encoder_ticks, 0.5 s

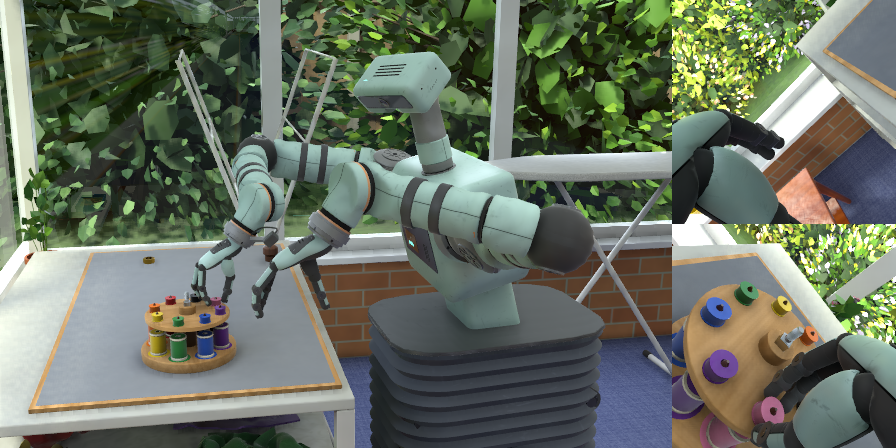R joints 109 42 -82 109 88 -95 120, 537 5 107, 0 0 -100, 100 8 0, 18, tips 13 23 105, 21 54 106, 6 53 105. L joints -25 103 59 124 111 -82 66, 452 360 212, 0 0 -100, -100 0 0, 81, tips 13 10 103, 18 -89 104, 3 -90 105. Torso joints 140. Base. Camera 651 1472 634, -22 -94 -25, -97 23 0
3286,2527,1112,3286,3047,969,3409,18,13,23,105,21,54,106,6,53,105,1768,3216,2717,3463,3307,1115,2799,81,13,10,103,18,-89,104,3,-90,105,140,0,0,2048

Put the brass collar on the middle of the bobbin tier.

3308,2623,1125,3321,3104,950,3403,29,13,19,104,20,61,105,6,60,105,1768,3217,2717,3464,3307,1115,2801,81,13,10,103,18,-89,104,3,-90,105,140,0,0,2048
